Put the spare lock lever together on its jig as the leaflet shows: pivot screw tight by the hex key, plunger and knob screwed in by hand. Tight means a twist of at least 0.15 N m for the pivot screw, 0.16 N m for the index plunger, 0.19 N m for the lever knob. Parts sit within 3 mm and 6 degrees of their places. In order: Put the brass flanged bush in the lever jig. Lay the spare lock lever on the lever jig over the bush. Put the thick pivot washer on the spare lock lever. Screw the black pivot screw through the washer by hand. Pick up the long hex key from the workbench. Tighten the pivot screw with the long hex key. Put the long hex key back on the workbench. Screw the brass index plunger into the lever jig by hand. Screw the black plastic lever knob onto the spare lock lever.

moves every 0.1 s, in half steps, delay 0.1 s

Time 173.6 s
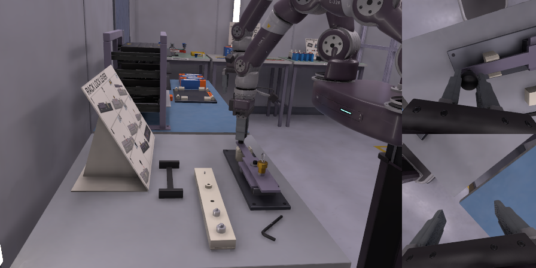C519 R537566576500600500407500536094e571456548 L537590514500600500458500409030e569483478

L502500499500606500500
L502500499501604502500
L502500499501604502500
L502500499498606501500
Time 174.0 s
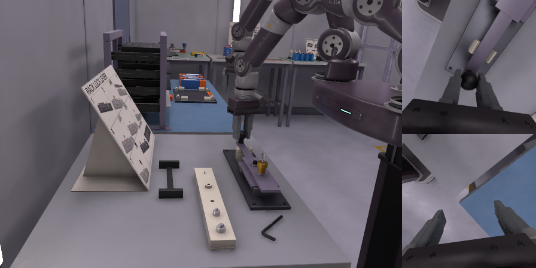C519 R537566576500600500407500536094e571456548 L537590514500600500403500474030e569483478

L502500499498606501500
L502500499501606502500
L502500499501606502500
L502500499500606500500
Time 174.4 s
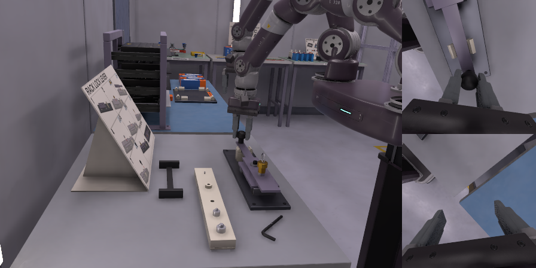C519 R537566576500600500407500536094e571456548 L537590514500600500409500541030e569483478

L502500499500606500500
L502500499501604502500
L504500498501604502500
L504500498500606500500
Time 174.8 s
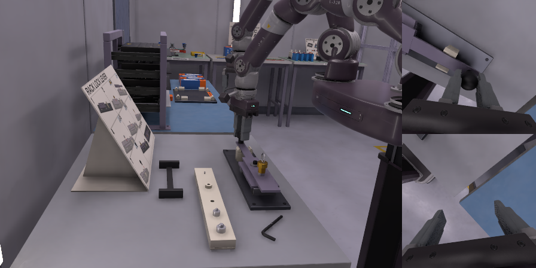C519 R537566576500600500407500536094e571456548 L537591514500600500463500593030e569483478

L502500499500606500500
L501500497501606502500
L501500497501598502500
L501500497500562500500
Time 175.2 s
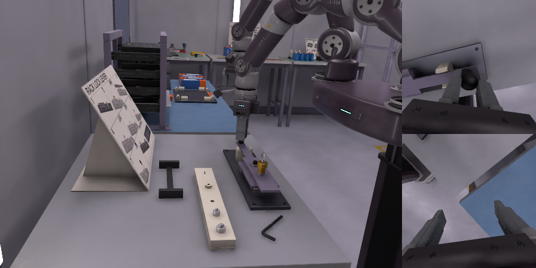C519 R537566576500600500407500536094e571456548 L537591514500600500539500592030e569483478

L501500497500524500500
hold
hold
L502500499500498500515
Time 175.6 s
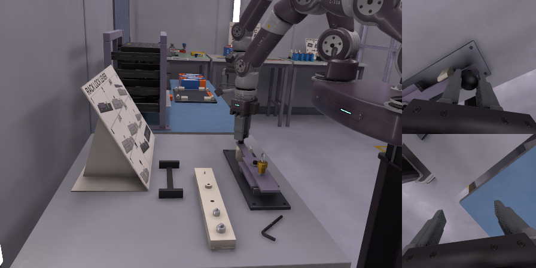C519 R537566577500600500407500536094e572456548 L537591514500600500556500583030e569483478

L502500499500498500514
L502498499
hold
L503496496500492500500
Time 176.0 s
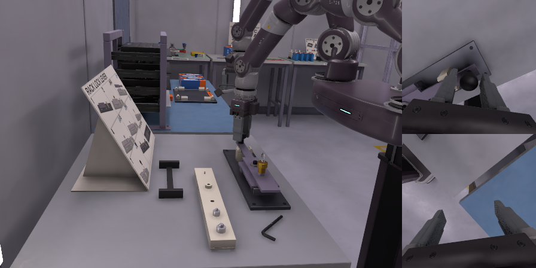C519 R537566576500600500407500536094e572456548 L537591514500600500555500583044e569483478

L503498496500458500500
L502498499500418500500
L502498499500398500500
L502498499500394500500
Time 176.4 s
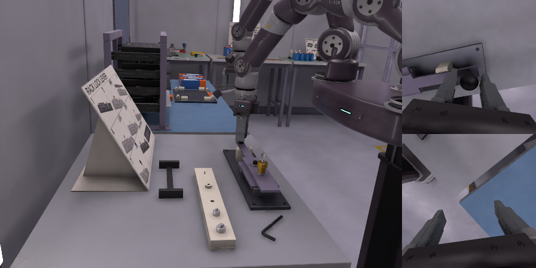C519 R537566576500600500407500536094e572456548 L537591514500600500509500600044e569483478

L502498499501394502500
L502498499501394502500
L504498498500396500500
L503498496500396500500
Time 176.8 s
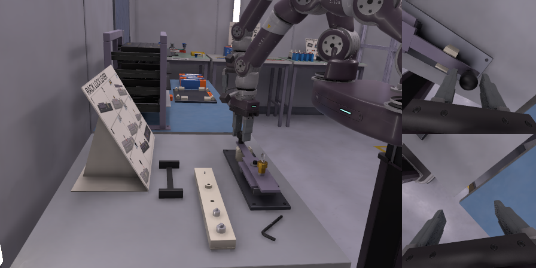C519 R537566576500600500407500536094e572456548 L537591514500600500444500583044e569483478

L501498497500394500500
L502498499502394499500
L502498499502394499500
L504498498500396500500
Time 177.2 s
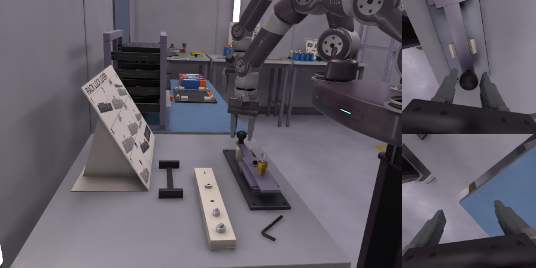C519 R537566577500600500407500536094e572456548 L537591514500600500402500520044e569483478

L504498498500396500500
L502498499500394500500
L501498497500394500500
L501500497502394499500
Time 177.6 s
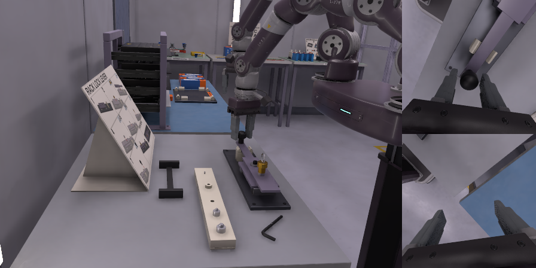C519 R537566577500600500407500536094e572456548 L537591514500600500416499445044e569483478

L503500496502396499500
L504498498500396500500
L502496499500394500500
L502498499500394500500
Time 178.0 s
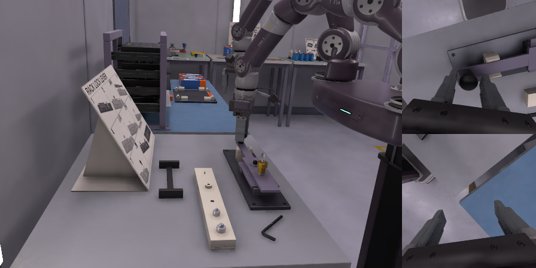C519 R537566576500600500407500536094e572456548 L537591514500600500488500401044e569483478

L502498499500394500500
L504498498501394502500
L504498498503396501500
L504498498502396499500
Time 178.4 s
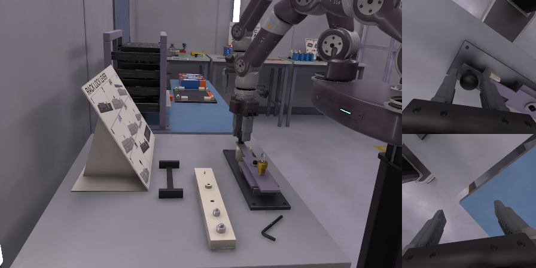C519 R537566577500600500407500536094e572456548 L537591514500600500553500415044e569483478

L501498497500394500500
L501498497500402500500
Re501502502 L502498499500438500500e495496504
hold
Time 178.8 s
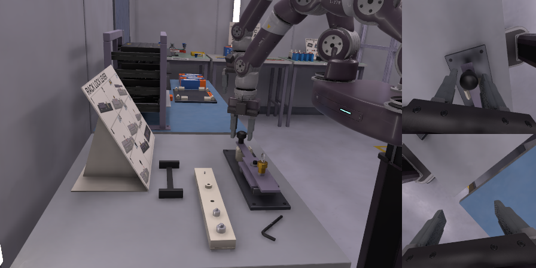C519 R537566576500600500407500536094e572456548 L537591514500600500596500471044e569483478

L502500499501496502500
L502500499501500502460
L502498499500500500460
L502496499500502500469
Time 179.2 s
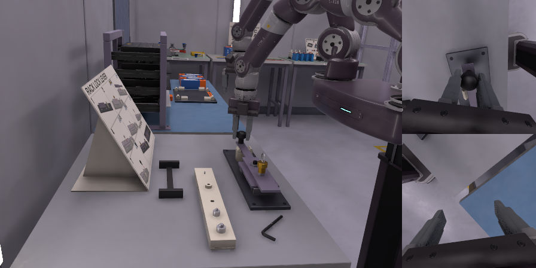C519 R537566576500600500407500536094e572456548 L537591514500600500597500476031e569482478

hold
L502498499500508500500
L502498499500542500500
L502498499500582500500
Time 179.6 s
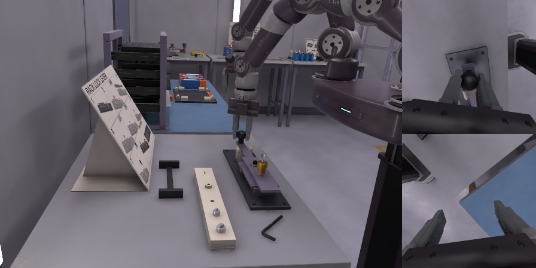C519 R537566576500600500407500536094e572456548 L537591514500600500595500470030e569482478

L504496498500602500500
L504498498500604500500
L502498499500604500500
L501498497500606500500
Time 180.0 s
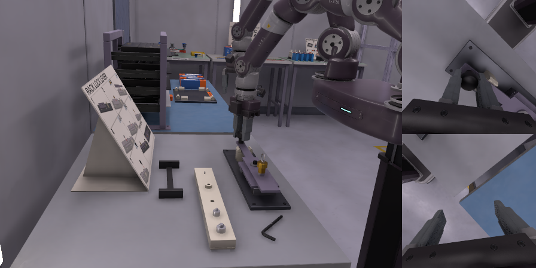C519 R537566576500600500407500536094e572456548 L537591514500600500551500414030e569482478

L501498497500606500500
L504498498498606501500
L504498498498606501500
L503498496498604501500
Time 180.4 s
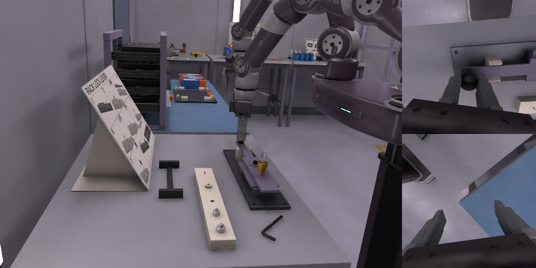C519 R537566577500600500407500536094e572456548 L537591514500600500476500403030e569482478

L501498497498604501500
L503498496498606501500
L503498496498606501500
L503498496498606501500
